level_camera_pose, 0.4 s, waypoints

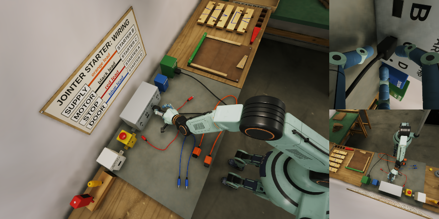R -118 843 374, -61 53 59, -11 -80 60, 41, tips 0 -28 147, 25 15 146, -25 14 147. Base. Camera 908, -10 91 41, 99 11 0
R471711344439553559489420560041t500500500i500500500m500500500 B500500500

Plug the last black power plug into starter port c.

R471709344431553549505436577016t500514500i488493500m512493500
